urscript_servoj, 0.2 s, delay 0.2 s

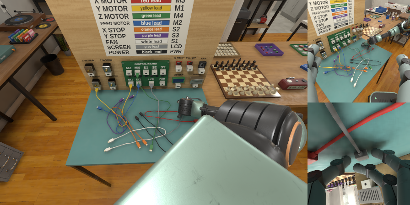R joints -33 53 114 -1 -75 22, 342 -557 19, 29 -62 -73, 96 25 16, 18, tips 0 -22 145, 12 29 147, -12 -2 139. L joints -15 146 116 45 66 147, 431 128 495, 0 -96 -29, -100 0 0, 126, tips 0 75 145, 12 -74 147, -12 -74 147. Torso joints 732. Base. Camera 107 -51 687, 45 -42 -78, -68 -73 0
servoj([-0.5786, 0.9219, 1.9945, -0.0171, -1.3036, 0.3919]) # right
rq_move(219) # right
set_thumb([0.000, -0.022, 0.145]) # right
set_index([0.012, 0.029, 0.147]) # right
set_middle([-0.012, -0.002, 0.139]) # right
servoj([-0.2625, 2.5557, 2.0305, 0.7794, 1.1536, 2.5734]) # left
rq_move(0) # left
set_thumb([0.000, 0.075, 0.145]) # left
set_index([0.012, -0.074, 0.147]) # left
set_middle([-0.012, -0.074, 0.147]) # left
set_torso([0.732])
set_base([0.000, 0.000, 0.0000])

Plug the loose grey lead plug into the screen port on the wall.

servoj([-0.5725, 0.9166, 1.9879, -0.0133, -1.3007, 0.3949]) # right
rq_move(226) # right
set_thumb([0.000, -0.016, 0.145]) # right
set_index([0.012, 0.023, 0.146]) # right
set_middle([-0.012, 0.007, 0.146]) # right
servoj([-0.2656, 2.5612, 2.0274, 0.7841, 1.1567, 2.5717]) # left
